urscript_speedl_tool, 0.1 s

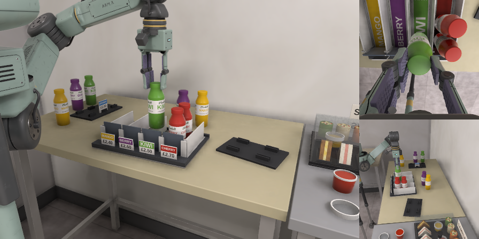R -67 177 800, 0 100 1, 92 1 -40, 34. Base. Camera 1241, 0 34 94, 100 -1 0

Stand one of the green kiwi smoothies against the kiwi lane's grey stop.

speedl(in_tool([-0.014, 0.004, 0.063, 0.00, 0.00, 0.00]), a=5)
rq_move(194)
set_base([0.000, 0.000, 0.00])
